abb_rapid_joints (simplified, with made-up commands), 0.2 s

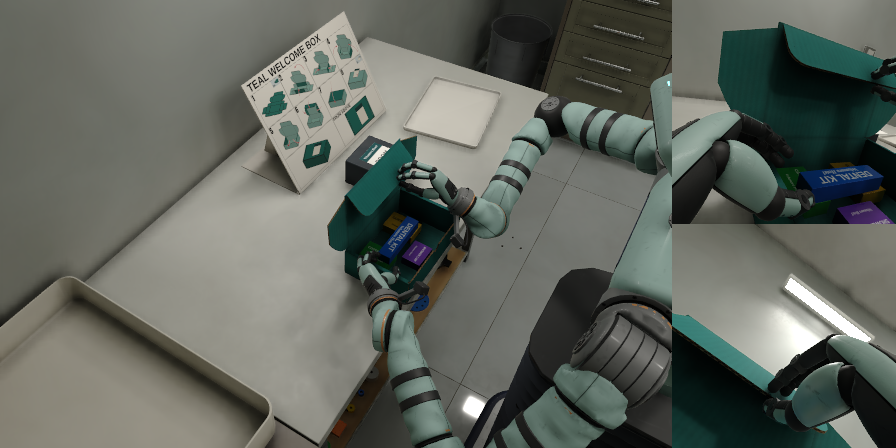R joints 76 41 -94 111 -17 -109 153, 544 -27 1024, 95 26 -18, 18 0 98, 10, tips 12 30 104, 18 49 106, 4 56 106. L joints 20 44 -21 114 72 -33 55, 496 116 927, 10 -88 -46, -98 -1 -20, 35, tips 13 -15 104, 17 -63 105, 3 -63 105. Torso joints 230. Base. Camera 151 791 1860, 39 -56 -73, -82 -57 0
T_ROB_R: MoveAbsJ [76.2,40.7,-94.3,111.1,-17.3,-109.4,152.8], v10, fine, tool0;
T_ROB_R: g_MoveTo 9.9;
T_ROB_R: Set_thumb [12.4,30.2,103.7];
T_ROB_R: Set_index [17.7,49.1,106.1];
T_ROB_R: Set_middle [4.0,56.4,106.3];
T_ROB_L: MoveAbsJ [20.1,44.1,-20.7,114.2,72.0,-33.3,55.1], v10, fine, tool0;
T_ROB_L: g_MoveTo 35.1;
T_ROB_L: Set_thumb [12.8,-15.1,104.2];
T_ROB_L: Set_index [17.4,-62.9,105.2];
T_ROB_L: Set_middle [3.1,-62.8,104.9];
Set_torso [230.3];
Set_base [0.0,0.0,0.0];

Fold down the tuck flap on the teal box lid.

T_ROB_R: MoveAbsJ [75.9,40.8,-94.1,110.9,-16.0,-107.9,152.7], v50, fine, tool0;
T_ROB_R: g_MoveTo 25.0;
T_ROB_R: Set_thumb [12.4,20.1,104.2];
T_ROB_R: Set_index [16.7,61.2,105.1];
T_ROB_R: Set_middle [2.9,62.1,104.8];
T_ROB_L: MoveAbsJ [19.8,44.2,-21.2,113.7,72.7,-32.1,53.0], v20, fine, tool0;
T_ROB_L: g_MoveTo 42.6;
T_ROB_L: Set_thumb [-0.7,-7.7,102.5];
T_ROB_L: Set_index [17.3,-63.4,105.9];
T_ROB_L: Set_middle [3.6,-63.0,104.9];
Set_base [0.0,-0.1,0.0];
